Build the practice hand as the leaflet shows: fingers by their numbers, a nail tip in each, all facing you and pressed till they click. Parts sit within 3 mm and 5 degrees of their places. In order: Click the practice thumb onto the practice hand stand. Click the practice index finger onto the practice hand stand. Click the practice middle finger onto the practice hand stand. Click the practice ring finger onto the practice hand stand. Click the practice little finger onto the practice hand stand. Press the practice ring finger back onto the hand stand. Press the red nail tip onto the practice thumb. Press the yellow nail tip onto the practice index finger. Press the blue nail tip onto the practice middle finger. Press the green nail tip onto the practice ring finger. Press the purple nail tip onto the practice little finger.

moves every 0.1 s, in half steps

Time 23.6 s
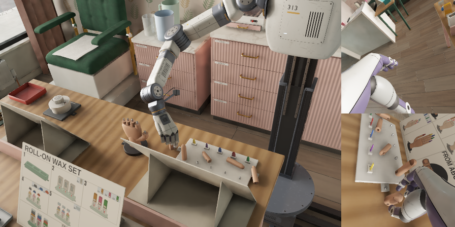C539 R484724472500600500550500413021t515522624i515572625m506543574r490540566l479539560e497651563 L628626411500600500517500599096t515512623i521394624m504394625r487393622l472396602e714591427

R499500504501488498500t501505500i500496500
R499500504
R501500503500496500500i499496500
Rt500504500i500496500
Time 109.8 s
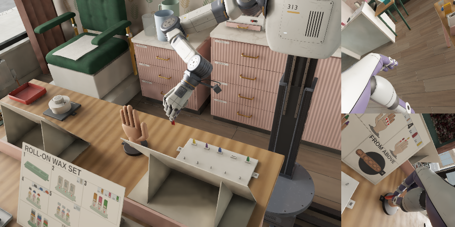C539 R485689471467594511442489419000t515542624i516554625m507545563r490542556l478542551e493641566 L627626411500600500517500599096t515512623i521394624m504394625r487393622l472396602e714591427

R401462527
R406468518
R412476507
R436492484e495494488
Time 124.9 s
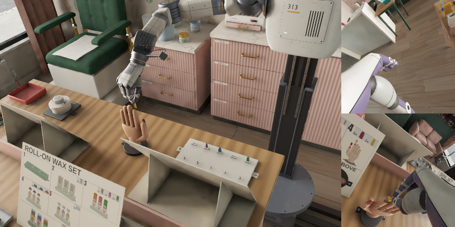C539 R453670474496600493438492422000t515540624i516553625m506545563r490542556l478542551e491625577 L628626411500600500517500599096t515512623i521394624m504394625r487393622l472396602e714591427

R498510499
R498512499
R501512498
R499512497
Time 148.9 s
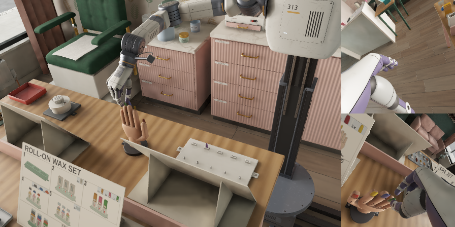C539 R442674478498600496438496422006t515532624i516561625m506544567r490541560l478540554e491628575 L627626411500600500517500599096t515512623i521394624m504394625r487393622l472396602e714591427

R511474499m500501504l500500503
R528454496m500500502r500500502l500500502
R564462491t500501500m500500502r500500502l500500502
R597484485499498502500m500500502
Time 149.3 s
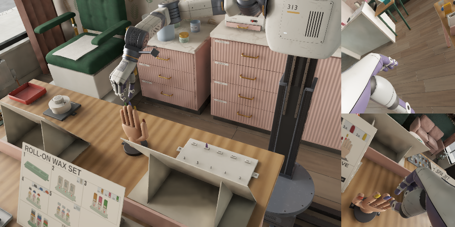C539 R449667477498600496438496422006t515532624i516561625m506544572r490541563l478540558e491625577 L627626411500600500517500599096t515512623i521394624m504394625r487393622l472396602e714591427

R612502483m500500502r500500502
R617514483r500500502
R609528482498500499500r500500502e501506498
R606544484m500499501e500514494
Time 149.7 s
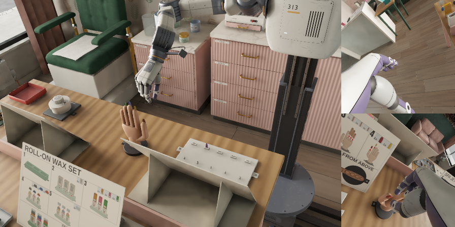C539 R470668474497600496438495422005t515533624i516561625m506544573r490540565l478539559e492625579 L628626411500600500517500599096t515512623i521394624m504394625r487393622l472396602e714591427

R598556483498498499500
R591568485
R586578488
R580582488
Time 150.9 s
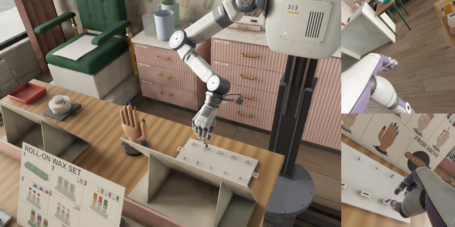C539 R520719467496600494439493421005t515533624i516561625m506543574r490540566l478539559e503660565 L628626410500600500517500599096t515512623i521394624m504394625r487393622l472396602e714591427

R500530500
hold
hold
hold
R498498499
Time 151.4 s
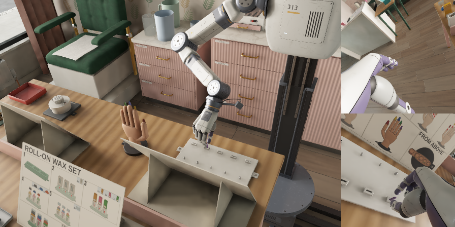C539 R520723467496600493440493421005t515533624i516561625m506543574r490540566l478539559e504661565 L627626411500600500517500599096t515512623i521394624m504394625r487393622l472396602e714591427

R497498501t500504500i500495500
R497498501
Rt500504500i500495500
Rt500504500i501495500
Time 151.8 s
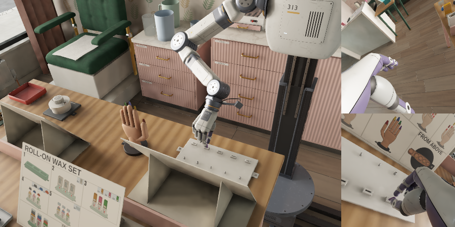C539 R520723467496600493439493421000t515537624i516556626m506543574r490540566l478539559e503661565 L627626411500600500517500599096t515512623i521394624m504394625r487393622l472396602e714591427

Rt500504500i501495500
Ri501495499
Ri500497499
Rt500503498i500495498
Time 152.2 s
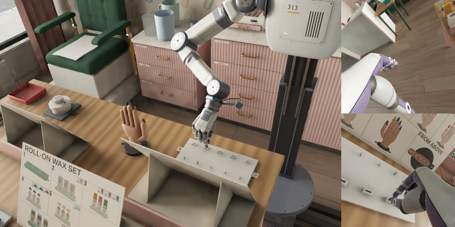C539 R520723467496600493440493421000t515538625i516553626m506543574r490540566l478539559e503661565 L628626411500600500517500599096t515512623i521394624m504394625r487393622l472396602e714591427

R500496500t501508497i501492497m500500497r500500497l501500498
R500472500t501510496i502490496
R493446502m500500497r500500497l501500497
R465436510t501509497m500500497r500500497
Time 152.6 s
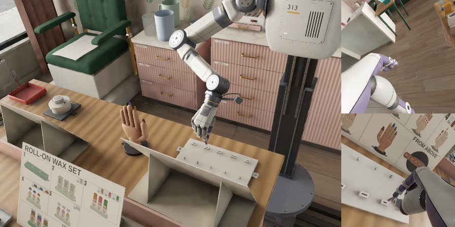C539 R519715467496600493440492421000t515539624i517552625m506543571r490540563l479539557e502659566 L628626411500600500517500599096t515512623i521394624m504394625r487393622l472396602e714591427

R435436519m500500497l501500498e465430531
R414440525m500500497r500500497l500500498
R407444527
R405448528i501492497m500500497r500501497l500500498
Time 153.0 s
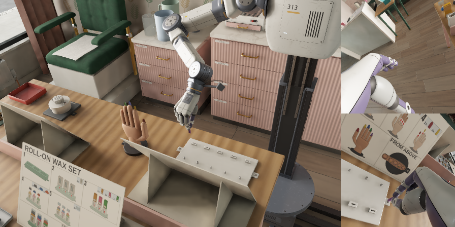C539 R500703472496600493440493421000t515539624i517552625m506543568r490540560l479540555e495643573 L627626411500600500517500599096t515512623i521394624m504394625r487393622l472396602e714591427

R405448528
R405448528m500500497r500501498l500501498
R405448528500502500500
R407450527m500501498r500501498l500501498
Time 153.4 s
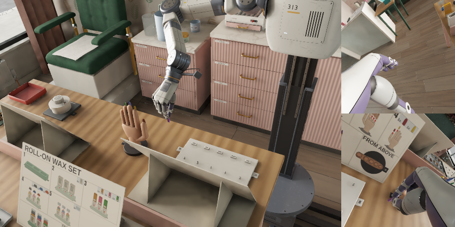C539 R480692478496600493439493421000t515539624i517552625m506543565r490541558l478540553e493628581 L628626411500600500517500599096t515512623i521394624m504394625r487393622l472396602e714591427

R405450526
R405450526
R405450526m500501499r499501499l500501499
R404450526
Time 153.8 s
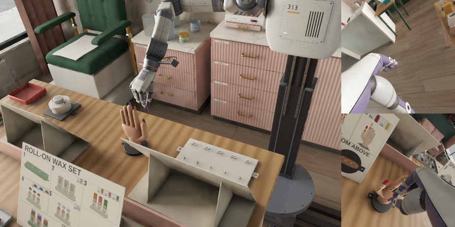C539 R460681484496600493439493421000t515539624i517552625m506545563r490542556l478541551e494619586 L628626411500600500517500599096t515512623i521394624m504394625r487393622l472396602e714591427

R407452523
R409458515500502500500
R417468505
R440490483
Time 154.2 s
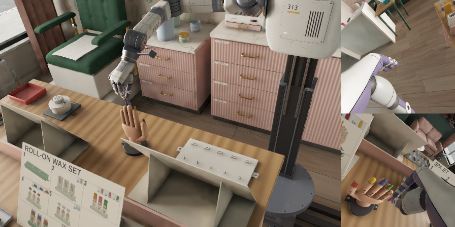C539 R443673486497600493438493422000t515539624i517552625m506545563r490542556l478542551e493619584 L628626411500600500517500599096t515512623i521394624m504394625r487393622l472396602e714591427

R463506465
R484510472
hold
hold
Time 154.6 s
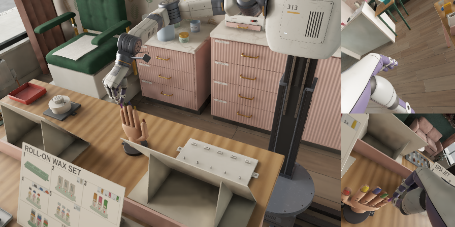C539 R438674481497600494438493422000t515539624i517552625m506545563r490542556l478542551e491625578 L627627410500600500517500599096t515512623i521394624m504394625r487393622l472396602e714591427

R504498501499500502500
R502500501
hold
hold
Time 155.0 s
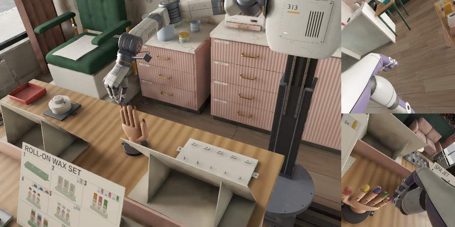C539 R438674482496600493438492422000t515539624i517552625m506545563r490542556l478542551e491625578 L627626411500600500517500599096t515512623i521394624m504394625r487393622l472396602e714591427

hold
R499502502497500501500
R501506503
R500510500497500501500
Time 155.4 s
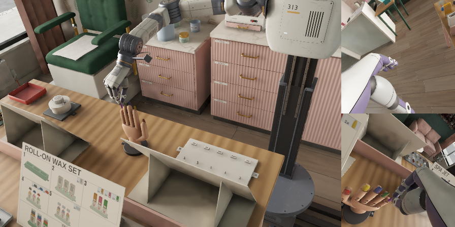C539 R438675482495600492438491422000t515539624i517552625m506545563r490542556l478542551e492625579 L628626411500600500517500599096t515512623i521394624m504394625r487393622l472396602e714591427

R499512497
R497514497
R499512497
R501510498t502509497r500501500
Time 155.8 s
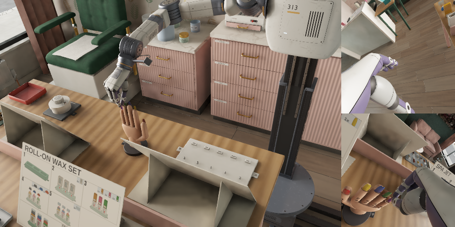C539 R438678481495600492438490422000t515539624i517552625m506545563r490542556l478542551e492626578 L627626411500600500517500599096t515512623i521394624m504394625r487393622l472396602e714591427

R501510498
R500510500
R499510502
hold
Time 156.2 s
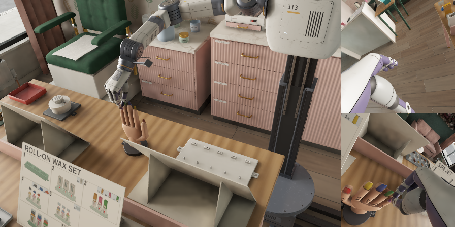C539 R438679481495600491438490422000t515539624i517552625m506545563r490543556l478542551e492627578 L628626411500600500517500599096t515512623i521394624m504394625r487393622l472396602e714591427

R500502500
hold
hold
hold
R500506500t502511496i501490496
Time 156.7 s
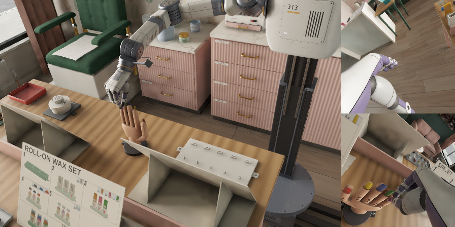C539 R438680481495600492438490422000t515539624i517552625m506545563r490543556l478542551e492627578 L628626411500600500517500599096t515512623i521394624m504394625r487393622l472396602e714591427

R500510500t503517494i503485494
R500516500t503517493i503484493
R500522500
R499524497i499483493
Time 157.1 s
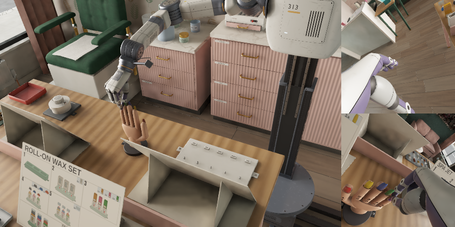C539 R438680482495599491438490422000t516541623i521552625m506545563r490543556l478542551e492627578 L628626411500600500517500599096t515512623i521394624m504394625r487393622l472396602e714591427

R499528497
hold
Rt503515494i499482491
hold
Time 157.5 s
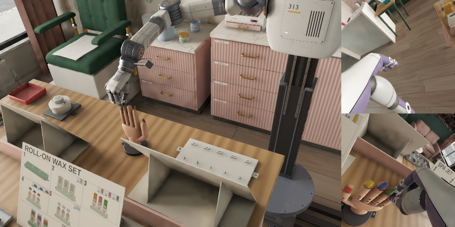C539 R438681481494599490438489422000t516541623i520552626m506545563r490543556l478542551e492627578 L628626411500600500517500599096t515512623i521394624m504394625r487393622l472396602e714591427

hold
Ri503484493
hold
hold
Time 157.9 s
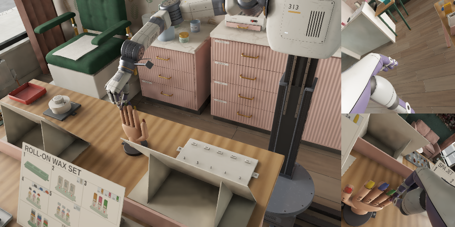C539 R438681481494599490438489422000t514541623i517552625m506545563r490543556l478542551e492627578 L628626411500600500517500599096t515512623i521394624m504394625r487393622l472396602e714591427

R498514499
R498504499
R496498499
R496492499t505512496i502487495
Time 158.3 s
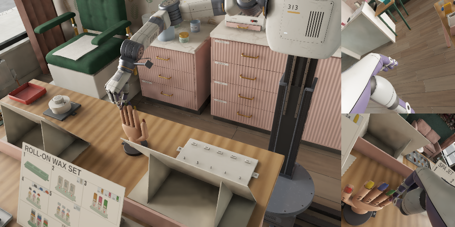C539 R438680481495600491438490422000t514541623i517552625m506545563r490543556l478542551e492627578 L628626411500600500517500599096t515512623i521394624m504394625r487393622l472396602e714591427

Rt501504499i500496499
Rt500499500i500501500
Rt500498500i500504500
R500496500t500497499i500505499
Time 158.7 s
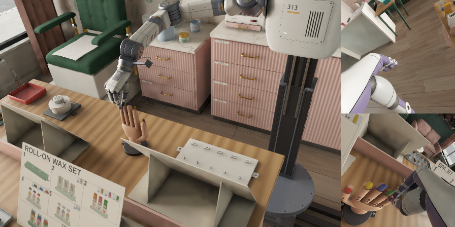C539 R438680481495600492438490422000t514538624i517553626m506545563r490543556l478542551e492627578 L627626411500600500517500599096t515512623i521394624m504394625r487393622l472396602e714591427

Rt500498499
Ri499503500
hold
R500498500t500500501i499503501m500498503r500498504l501498504
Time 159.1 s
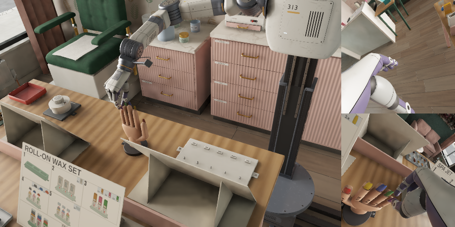C539 R438679481495600491438490422001t514536623i516558625m507545563r490543556l478542551e492627578 L627626411500600500517500599096t515512623i521394624m504394625r487393622l472396602e714591427

R503474503t501499501i500503500m500499503l500499503
R509448511t501492501i499508500m500499507r500498507l501498506
R523436533t501484501i499515500m500500504r500500504
R539438555r500500504l500500503
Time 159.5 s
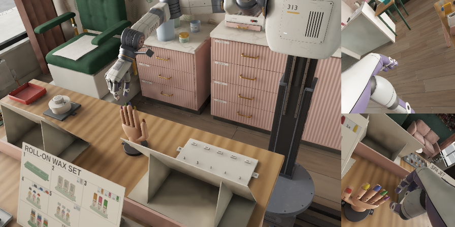C539 R441669486495600492438490422016t515525624i515569625m507544569r490541563l479539557e492621582 L627627410500600500517500599096t515512623i521394624m504394625r487393622l472396602e714591427

R548440566m500500502r500500502l500500502
R552442567r500500502
R549448564m500500505r500500502e542410560
R546452561l501500501
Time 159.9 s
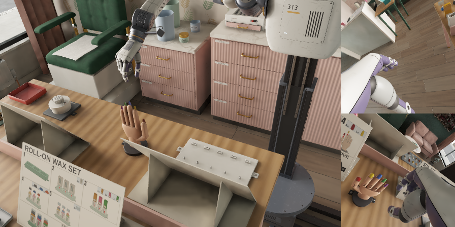C539 R451657500494599491438490422025t515519624i515574625m507543573r490541565l478539558e500600597 L628626411500600500517500599096t515512623i521394624m504394625r487393622l472396602e714591427

R538458552r500499501
R531466541r500499501
R518482523
R504494508
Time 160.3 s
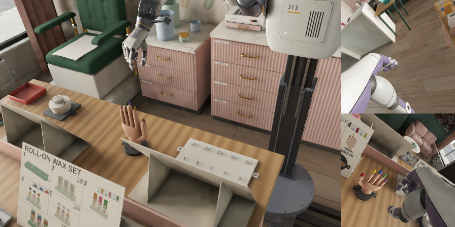C539 R457651507495599491438490422025t515519624i515574625m507544574r490540566l479539559e508589604 L628626411500600500517500599096t515512623i521394624m504394625r487393622l472396602e714591427

R498502499
hold
hold
hold
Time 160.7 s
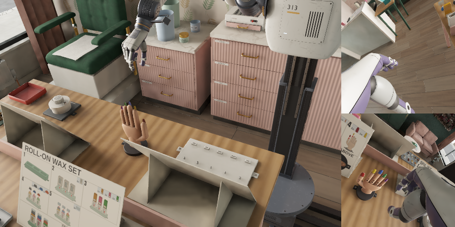C539 R456651507495600492438490422025t515519624i515574625m507544574r490540566l479539559e508590604 L627626410500600500517500599096t515512623i521394624m504394625r487393622l472396602e714591427

hold
R502500501
hold
hold
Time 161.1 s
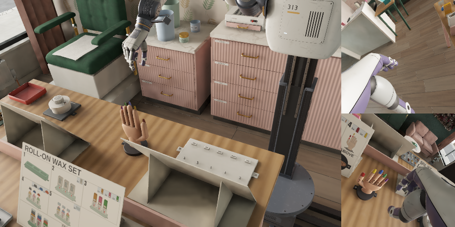C539 R457651507495600492438490422025t515519624i515574625m507544574r490540566l479539559e508589604 L627626411500600500517500599096t515512623i521394624m504394625r487393622l472396602e714591427

hold
hold
hold
hold
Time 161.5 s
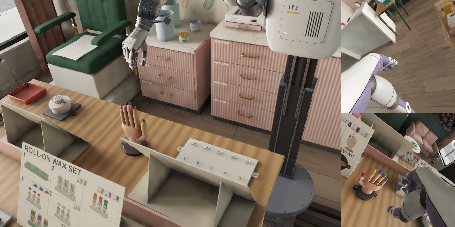C539 R457651507495600491438490422025t515519624i515574625m507544574r490540566l479539559e508589604 L628626411500600500517500599096t515512623i521394624m504394625r487393622l472396602e714591427

hold
hold
hold
hold
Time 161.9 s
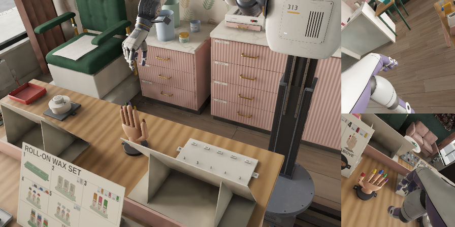C539 R457651507495600492438490422025t515519624i515574625m507544574r490540566l479539559e508589604 L627626411500600500517500599096t515512623i521394624m504394625r487393622l472396602e714591427

done
